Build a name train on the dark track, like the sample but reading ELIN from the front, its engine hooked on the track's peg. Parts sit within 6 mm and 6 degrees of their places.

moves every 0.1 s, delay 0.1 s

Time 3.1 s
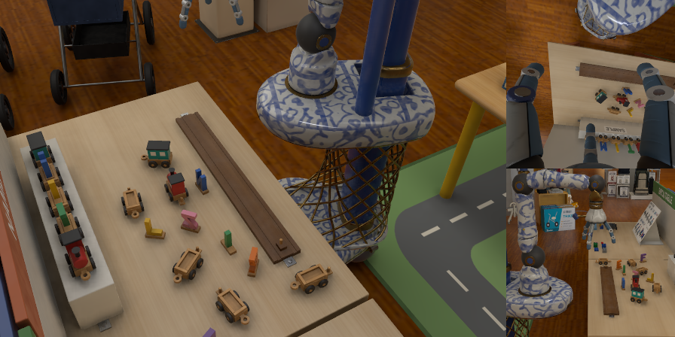C544 R472655557500600500513500401142t500418647i571541647m429541647e551596581

hold
R499504495500496500500t500506500i495497500m505497500
R497510487500491500500t500512500i490494500m510494500
R493519475500483500500t500511500i490494500m510494500
R489527464500474500500t500509499i491495499m509495499
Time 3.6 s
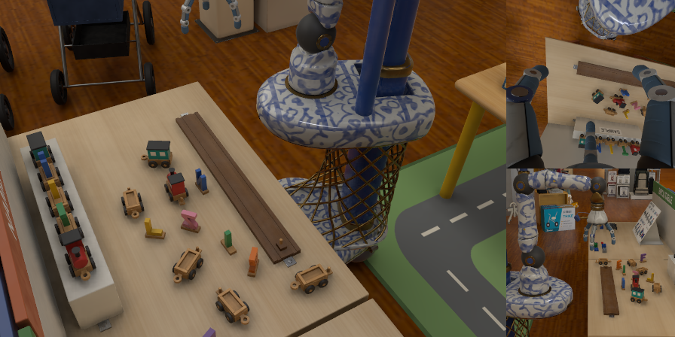C544 R472657555500600500519500402135t500424647i565538647m435538647e550596580

R487534456500468500500t500506500i491495500m509495500
R486538450500464500500t500505500i490495500m510495500
R486540447499462500500t500506500i490494500m510494500
R485540447499462500500t500507500i490494500m510494500
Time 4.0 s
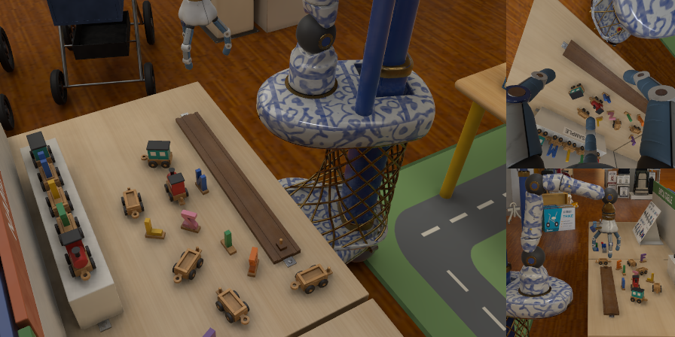C544 R466672534500600501564500423107t500435647i552530647m448530647e538596574

R485540448499462501500t500508500i490494500m510494500
R485540447499462501500t500508500i490494500m510494500
R486540446499461501500t500508500i491495500m509495500
R485540446499461500500t500508500i496498500m504498500
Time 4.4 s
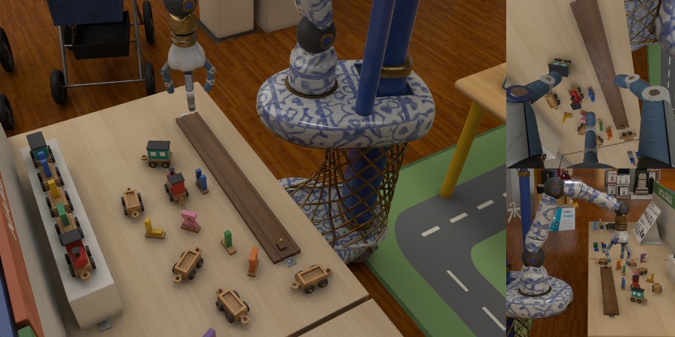C544 R460689512501600501595500469083t500445647i540523647m460523647e522600563

R485540447499462500500t500509500i497498500m503498500
R485540447498463501500t500510500i498499500m502499500
R487536453498466501500t500503500i493496499m507496499
R490529464499471501500t500511498i483490495m517490495
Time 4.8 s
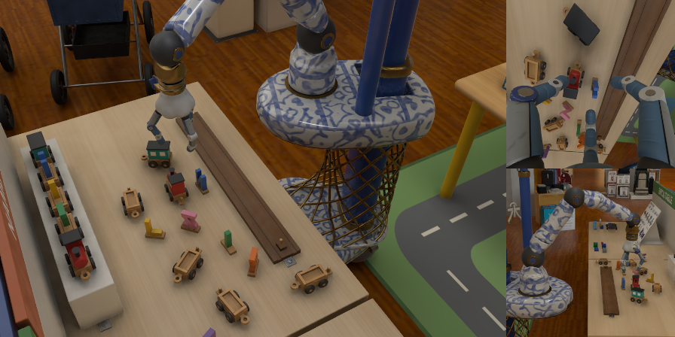C544 R455704493501600501599499516071t500455647i537521647m463521647e505611549

R493523476499480501500t500502500i498499500m502499500
R496520487t500501500i505503501m495503501
R498515494
hold
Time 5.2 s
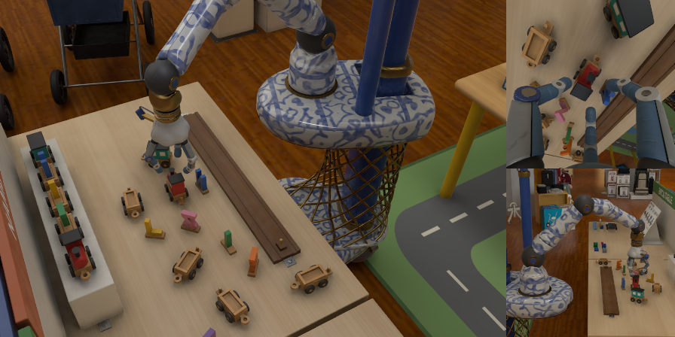C544 R452715481500600501590500545058t500460646i530518646m470518646e497620541

R500501500
hold
hold
R501505500500499500500
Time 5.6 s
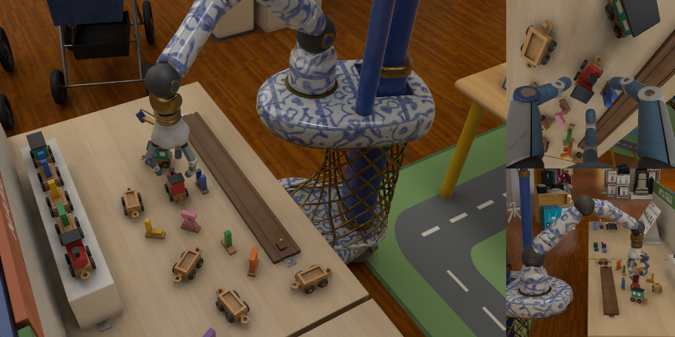C544 R452717481500600500590500544065t500459646i535520647m465520647e497621541

R502514500
R502521500
R501523500
R500522501t500506500i495497500m505497500
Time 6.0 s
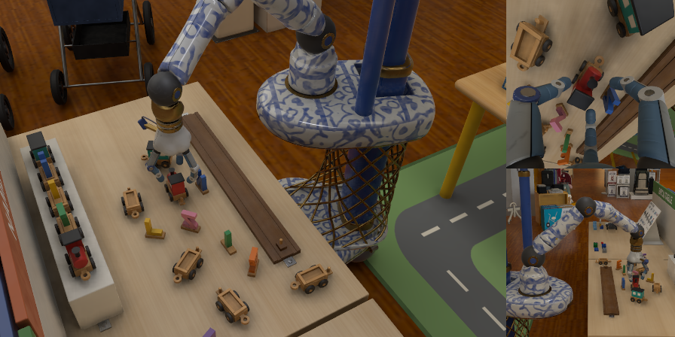C544 R452723481500600500589500545065t500459646i535520647m465520647e495623540

R500520501t500511500i490494500m510494500
R500514500t500512500i490494500m510494500
Rt500502500i499499500m501499500e501501497
Rt500504499i494497498m506497498
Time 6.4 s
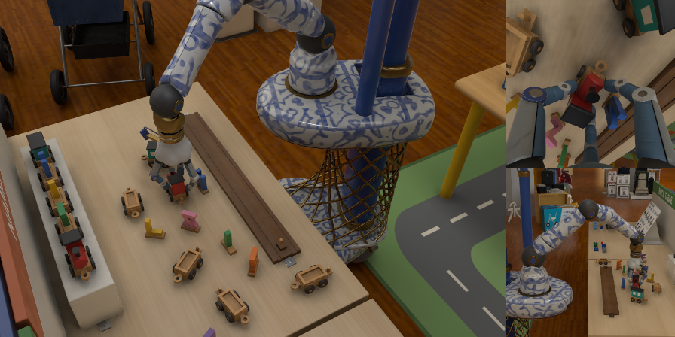C544 R452731481500600500589500545045t500470646i526515647m474515647e493626538

Rt500503500i497499500m503499500
R500500501i496498500m504498500
Rt500499501i497498501m500500501
Rt500498500i497497500m498500500
Rt500502499i499499499m502498499
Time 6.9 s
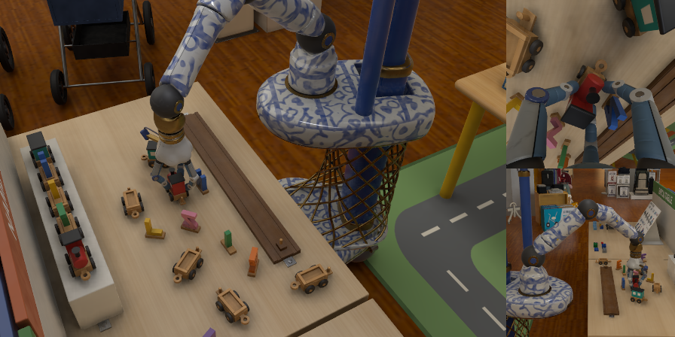C544 R452731481500600500589500545040t500471647i524514646m476515646e494626537

Rt500507498i495497498m507496498
Rt500508498i495497497m508495497
Rm506496498
Ri497496499m503496499
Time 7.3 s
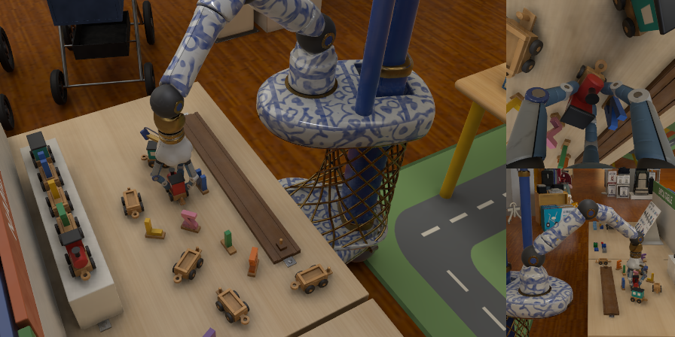C544 R452731481500600500589500545036t500472646i521513646m478514646e494626537

hold
Rm502495499
hold
R500493500
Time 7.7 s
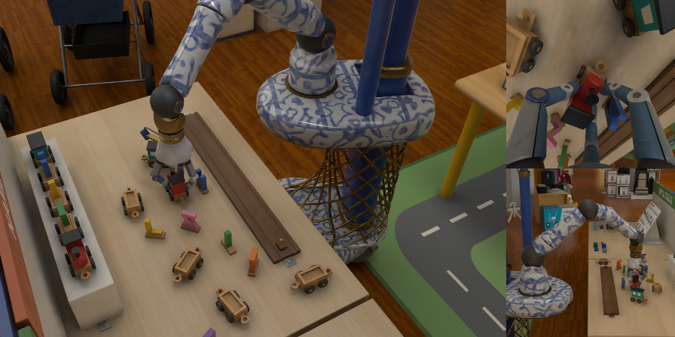C544 R452731481500600500589500545034t500472646i519512645m480514646e494626537

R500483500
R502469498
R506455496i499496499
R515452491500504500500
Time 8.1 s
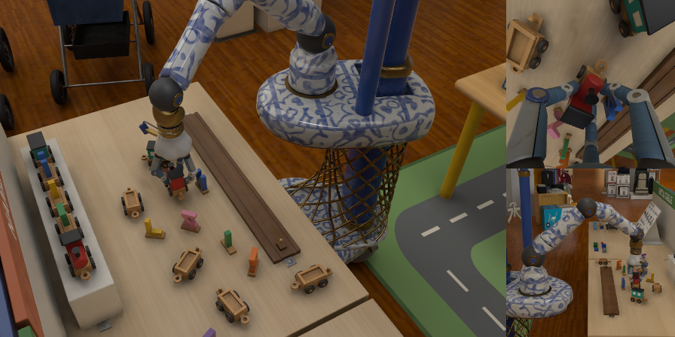C544 R452724481500600500589500545034t500472646i519512645m480513646e496623539

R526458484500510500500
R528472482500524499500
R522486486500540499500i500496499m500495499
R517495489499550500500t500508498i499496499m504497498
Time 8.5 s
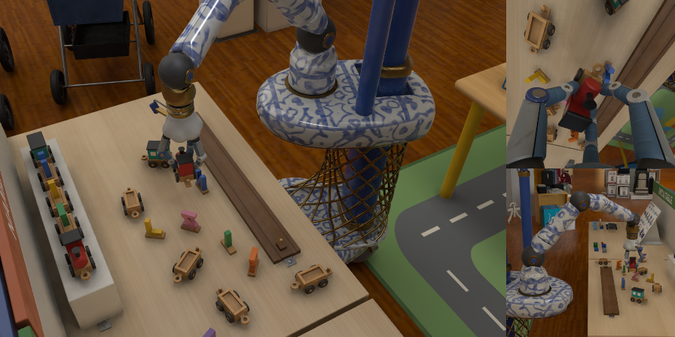C544 R462707475500600500596501529032t500472646i518511645m481512645e504616540

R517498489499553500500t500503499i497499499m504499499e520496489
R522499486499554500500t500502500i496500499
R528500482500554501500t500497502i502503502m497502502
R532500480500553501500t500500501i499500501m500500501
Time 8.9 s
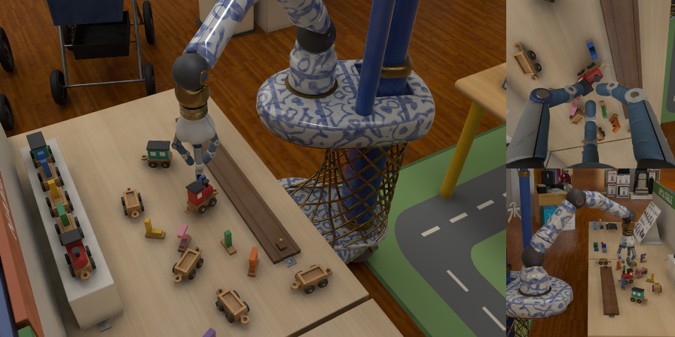C544 R470705470499600499590500456022t500480644i516508644m484509644e512615535

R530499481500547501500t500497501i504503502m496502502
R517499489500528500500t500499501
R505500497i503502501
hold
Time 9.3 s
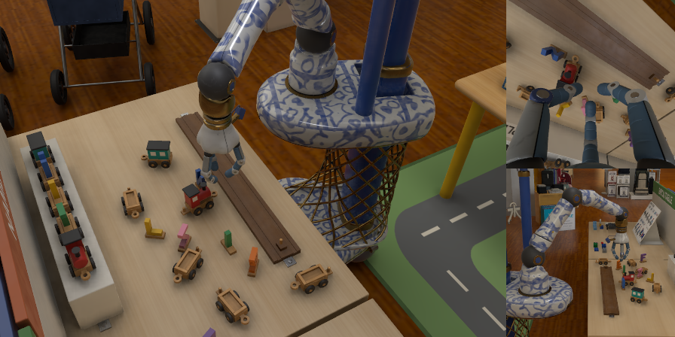C544 R481705463498600500547501412028t500477646i519511646m481511646e519615530

hold
R493506503500497500500t500497500i503502500m497502500
R484513505500493499500t500491500i508505500m492505500
R478519507500490499500t500486500i512507500m488507500
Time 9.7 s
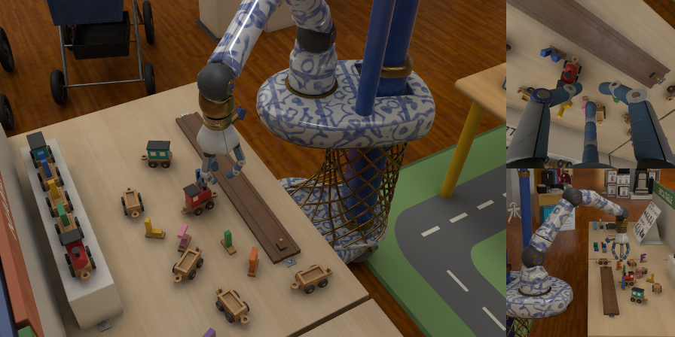C544 R480706463498600500548501412031t500476647i520512646m480512646e518615530

R476521508500489499500t500485500i513507501m487508501
R478519508501490499500i509505500m491505500
R482515506500493499500m495503500
R490508503500496500500t500499500
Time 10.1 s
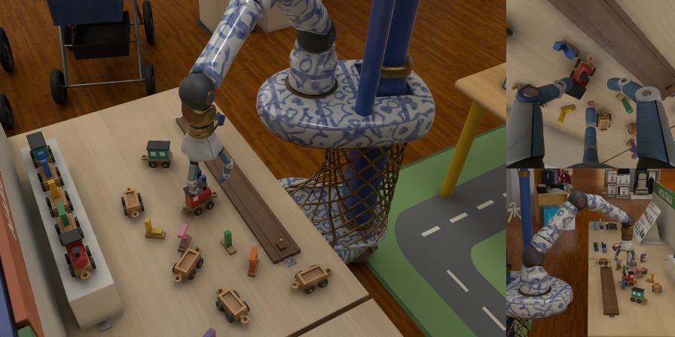C544 R470714466500600500560500420062t500460647i533519647m467519647e511619529

hold
hold
R500509499
R500519499500501500500
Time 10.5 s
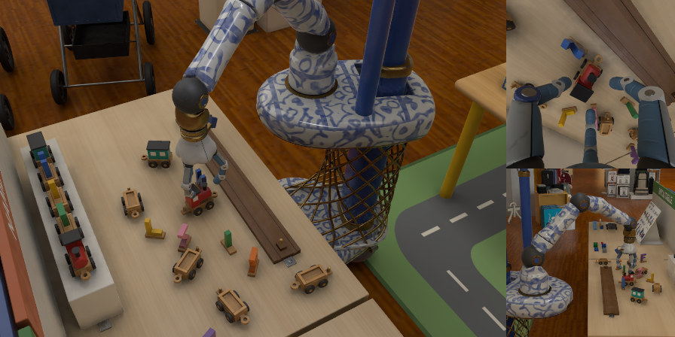C544 R468717467500600500563500422065t500459647i535520646m465520647e509621529

R501524499
R501524500t500503500i498499500m502499500
R500521500t500509500i493496500m507496500
R500518500t500512500i490494500m510494500
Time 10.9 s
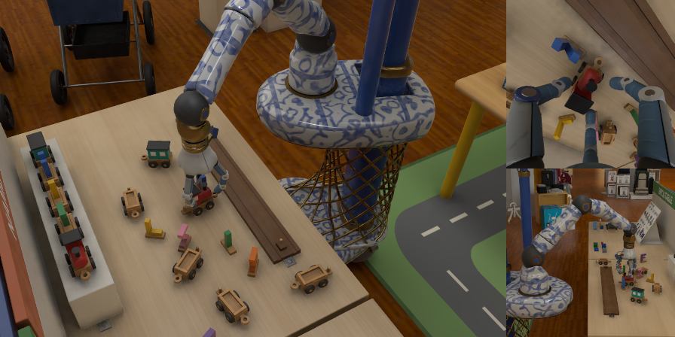C544 R468726467500600501562500422065t500460647i535520646m465520647e508624526

R500511500t500512500i490494500m510494500
Rt500503499i497498499m503498499
Rt500505498i494497498m506497498
Rm505497498
